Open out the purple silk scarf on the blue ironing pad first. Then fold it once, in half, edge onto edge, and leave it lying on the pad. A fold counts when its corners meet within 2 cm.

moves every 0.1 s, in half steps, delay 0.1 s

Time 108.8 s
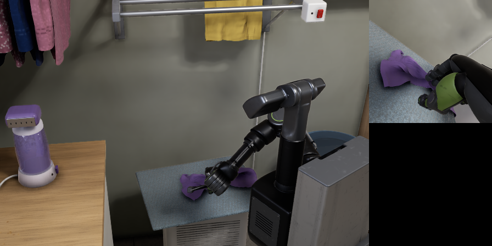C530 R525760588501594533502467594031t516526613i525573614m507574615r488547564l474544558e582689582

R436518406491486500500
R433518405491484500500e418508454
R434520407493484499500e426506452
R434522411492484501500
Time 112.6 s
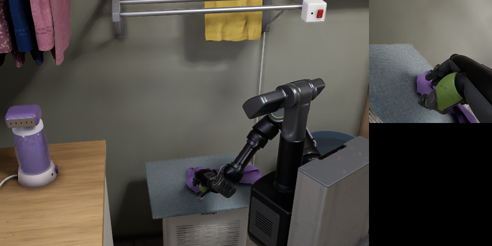C530 R515764589486593535465462586031t516526613i525573614m507574614r488547564l474544558e584681579

R525512546516500506500
R539516568522500510500
R542518573525500511500
R536522569523500512500
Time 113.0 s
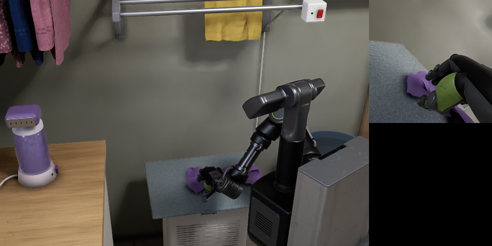C530 R521767599482587545467451581034t516525613i525574614m507576614r488547564l474544558e586682580

R523526556519502507500e476512500
R507528536511502504500e460508494
R493526519e462510493
R490520511e477512497
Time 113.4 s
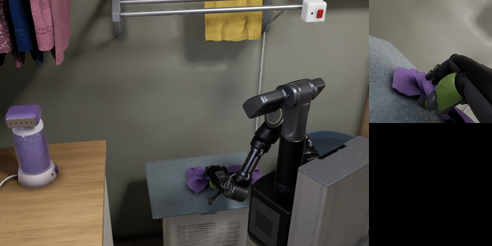C530 R524771609478581554470442575034t516525613i525574614m507576614r488547564l474544558e583685581

R490516511
R488508512
R484502514
R483498516
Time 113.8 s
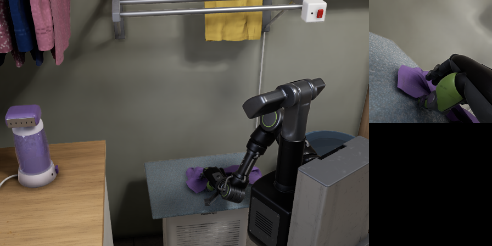C530 R522775612478581554470442575034t516525613i525574614m507576614r488547564l474544558e579687581

R481498517
R482498519
R483498516
R489498509
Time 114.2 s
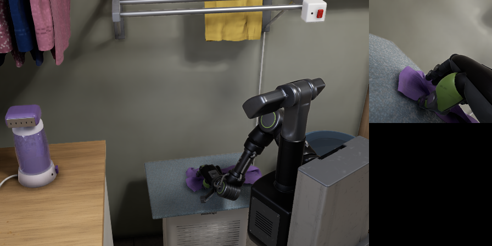C530 R518775617478581554470442575034t516524613i525574614m507576614r488547564l474544558e578688581

R495498502
hold
hold
R499492503
R498486505
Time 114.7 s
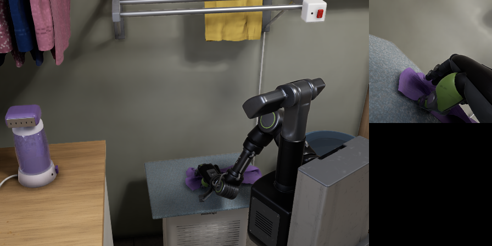C530 R517775617478581554470442575034t516524613i525574614m507576614r488547564l474544558e578689580

R498484510
R497486512
R495486513
R494488511
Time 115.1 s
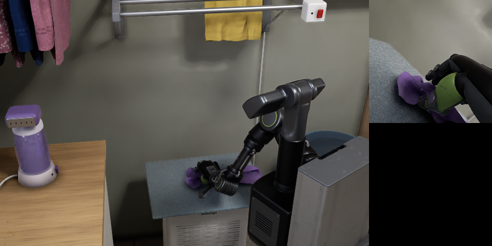C530 R517772620478581554470442575034t516524613i525574614m507576614r488547564l474544558e579687580

R497490508
hold
hold
hold
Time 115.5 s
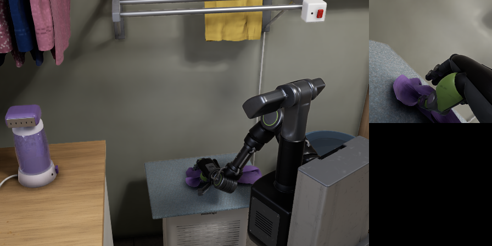C530 R516771621478581554470442575034t516524613i525574614m507576614r488547564l474544558e580686580

hold
R497494503
R495490509
R494486511
R494486511
R494486511
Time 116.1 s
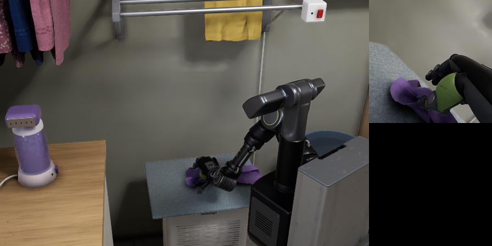C530 R515770623478581554470442575034t516524613i525574614m507576614r488547564l474544558e580685580

R494488511
R497492508
hold
hold
